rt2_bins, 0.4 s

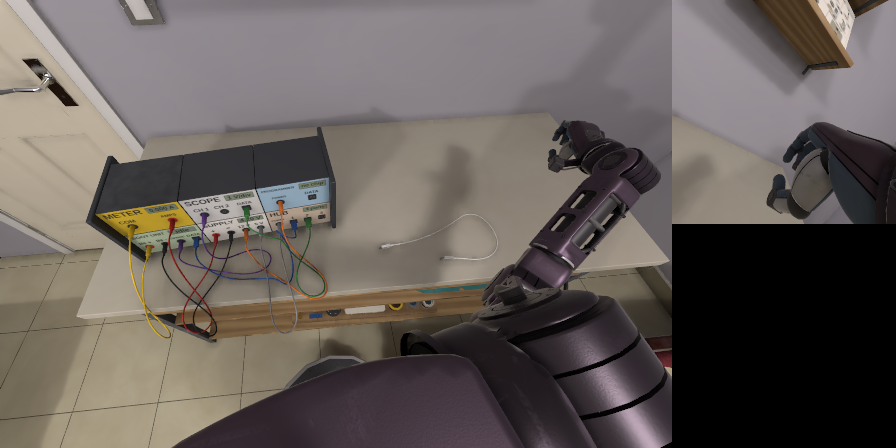R 380 -658 1050, 46 -25 -85, 67 -53 52, 9, tips 14 24 91, 15 55 91, 5 37 62, -8 34 55, -18 33 50. Base. Head -21 58. Camera 115 -29 1477, 50 -19 -85, -36 -93 0

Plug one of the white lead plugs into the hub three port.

0 110 216 34 192 145 193 224 128 128 128 128 128 128 128 128 128 128 128 128 128 128 128 128 128 128 128 128
